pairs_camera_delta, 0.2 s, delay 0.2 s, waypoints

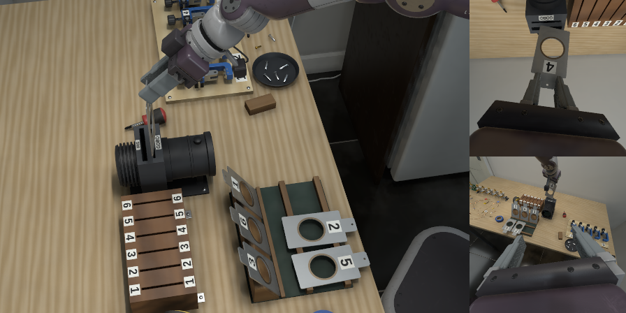R 356 -345 1128, -81 56 19, -50 -82 29, 94. L -146 -118 1122, -73 50 47, 2 70 -71, 29. Base. Camera 1111, 1 -60 -80

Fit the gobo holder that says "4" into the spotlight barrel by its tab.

R: position x=+1 y=+0 z=-1 rotation rx=+0.0 ry=-0.1 rz=+0.0 | L: position x=-4 y=+1 z=+2 rotation rx=+8.6 ry=-6.4 rz=-5.4 grip=-28 | base forward=+0 left=+1 turn_left=+0.0
